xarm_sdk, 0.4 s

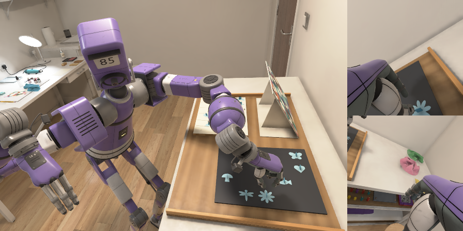R 316 -367 1117, 0 0 -100, 100 0 0, 96, tips 15 -12 123, 21 106 124, 4 106 125, -13 107 122. L 692 95 954, 7 4 -100, -79 -60 -8, 7, tips 15 -31 124, 15 -63 125, 7 -43 74, -10 -40 66. Camera 849 -427 1587, -61 57 -55, 74 66 -13
right.set_servo_cartesian([316.2, -367.1, 1116.7, 179.9, 0.0, 90.0])
right.set_gripper_position(850)
right.move_thumb(14.9, -12.0, 123.1)
right.move_index(21.1, 105.6, 124.2)
right.move_middle(3.9, 106.3, 125.3)
right.move_ring(-12.6, 106.7, 121.6)
left.set_servo_cartesian([691.8, 95.2, 954.0, -175.4, -0.4, -52.7])
left.set_gripper_position(62)
left.move_thumb(14.9, -30.9, 124.3)
left.move_index(15.3, -62.8, 125.0)
left.move_middle(6.7, -43.2, 73.9)
left.move_ring(-9.7, -40.3, 66.0)

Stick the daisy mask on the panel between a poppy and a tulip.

right.set_servo_cartesian([316.3, -367.5, 1116.5, 180.0, 0.0, 90.0])
left.set_servo_cartesian([691.7, 94.2, 930.7, -175.6, -0.3, -52.6])
left.set_gripper_position(17)
left.move_thumb(14.9, -35.9, 124.3)
left.move_index(15.3, -59.8, 125.0)
left.move_middle(6.7, -43.2, 74.1)
left.move_ring(-9.7, -40.6, 65.3)
